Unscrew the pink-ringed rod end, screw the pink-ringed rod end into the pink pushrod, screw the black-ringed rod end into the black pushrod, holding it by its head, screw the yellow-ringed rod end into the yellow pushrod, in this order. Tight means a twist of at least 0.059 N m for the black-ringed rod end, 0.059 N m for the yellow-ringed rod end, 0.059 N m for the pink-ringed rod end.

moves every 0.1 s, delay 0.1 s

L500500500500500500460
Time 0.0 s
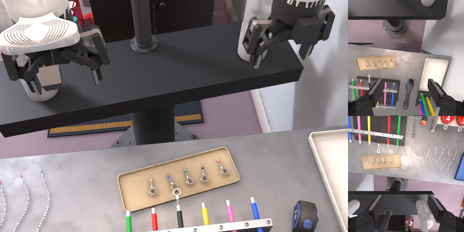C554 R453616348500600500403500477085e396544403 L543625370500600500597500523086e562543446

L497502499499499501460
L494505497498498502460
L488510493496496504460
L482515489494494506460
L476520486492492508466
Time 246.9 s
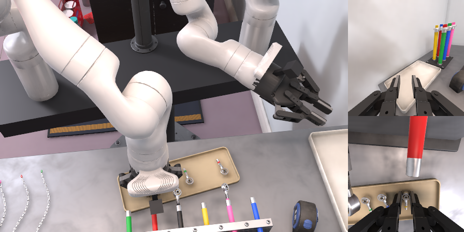C554 R483693336500600500402500482017e422569361 L575664367582522448444515418025e486575435

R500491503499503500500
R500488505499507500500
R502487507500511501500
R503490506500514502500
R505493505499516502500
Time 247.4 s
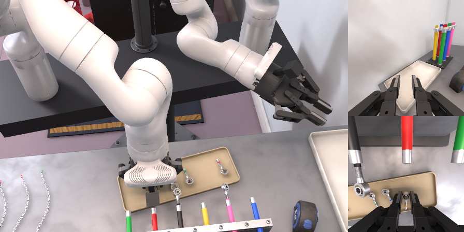C554 R483687339499600500400499495018e423566366 L575664367582522448444515418025e486575434

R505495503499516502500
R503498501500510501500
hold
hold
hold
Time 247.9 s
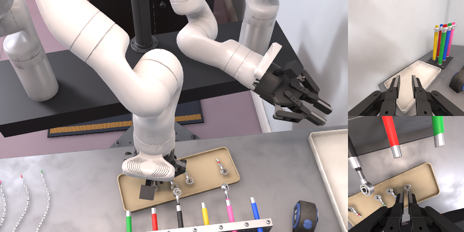C554 R485685340497600499401497514008e426565368 L575664367582522448444515418025e486575435

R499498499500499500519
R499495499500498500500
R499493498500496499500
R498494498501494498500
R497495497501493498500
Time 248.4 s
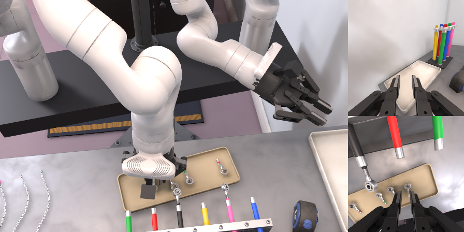C554 R484683339498600500400498508027e424564367 L575664367582522448444515418025e486575435

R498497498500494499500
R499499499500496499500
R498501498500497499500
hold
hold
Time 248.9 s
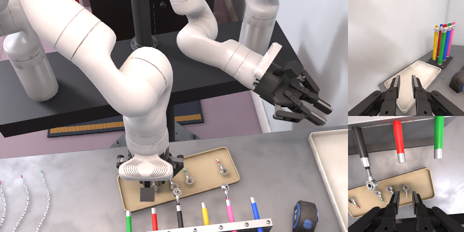C554 R484682338500600500400500500027e421564367 L575664367582522448444515418025e486575435

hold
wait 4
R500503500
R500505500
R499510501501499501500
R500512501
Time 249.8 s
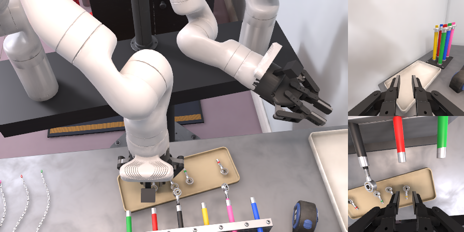C554 R484685338500600500400500499027e422565366 L575664367582522448444515418025e486575435

R500515500500499500500
R499515500
R500513500
R500509500
R500505500500499500500
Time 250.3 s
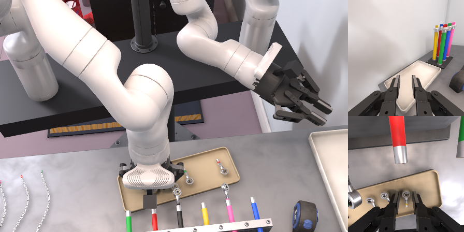C554 R484692338500600500400500498027e424568363 L575664367582522448444515418025e486575435

R499503500
R500501500
hold
hold
R500500500500500500482
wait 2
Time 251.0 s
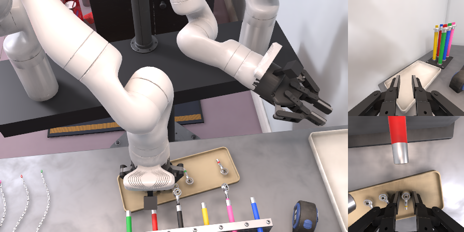C554 R483693338500600500400500498027e424568363 L575664367582522448444515418025e486575435

hold
hold
hold
R500499500
R500496500500501500500
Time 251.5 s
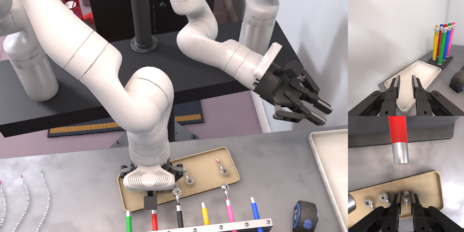C554 R483693338500600500400500498017e424568363 L575664367582522448444515418025e486575435

R500492502500503500500
R500489504500505500500
R501488506499509501500
R503488507499513502500
R505491506499516502500
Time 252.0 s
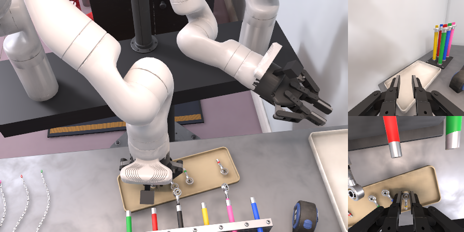C554 R484688340499600499400499509017e425565367 L575664367582522448444515418025e486575434

R506494503499518502500
R505497501500514501500
R503499500500506501500
hold
hold
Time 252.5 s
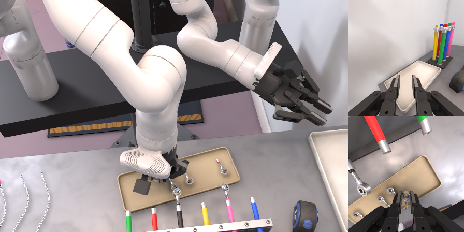C554 R486685342496600499405496531017e428564370 L575664367582522448444515418025e486575435

hold
R503498501499509501500
R506497501499517502500
R508496501499519502500
R506498501499519502500
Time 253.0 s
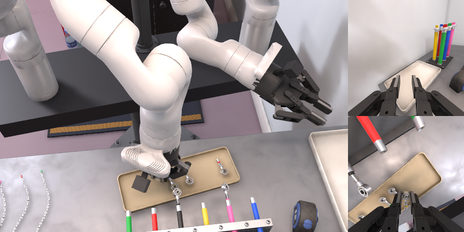C554 R488684342494600499412495546017e432564372 L575664367582522448444515418025e486575435

R507498502499518502500
R507497502498518502500
R507497500498519502500
R507497501498518502500
R507498501497518502500
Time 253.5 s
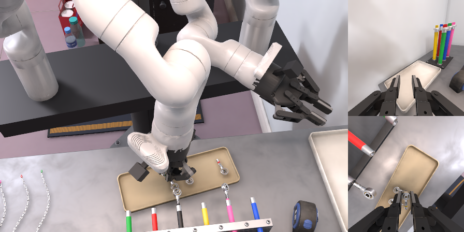C554 R492683343490600499434494575017e439565375 L575664367582522448444515418025e486575435

R507497501497518502500
R507497501497518502500
R507498501497519502500
R507498502496519502500
R507497501496518501500
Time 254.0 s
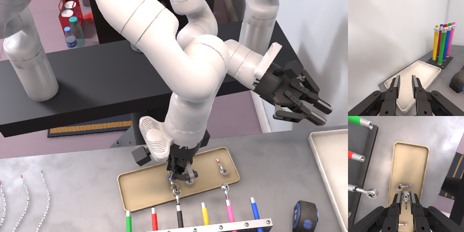C554 R495681343486599498466497594017e446567379 L575664367582522448444515418025e486575435

R508496501497518501500
R507497501497518502500
R507498501497517502500
R507498502496517502500
R507497501495518502500
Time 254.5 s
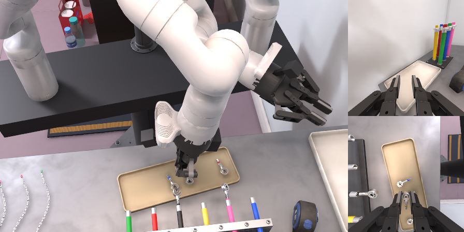C554 R499680344482598497500503600017e452569382 L575664367582522448444515418025e486575435

R507497502495518502500
R507497500495518502500
R507498501495518501500
R507497502495518501500
R507497501495518502500
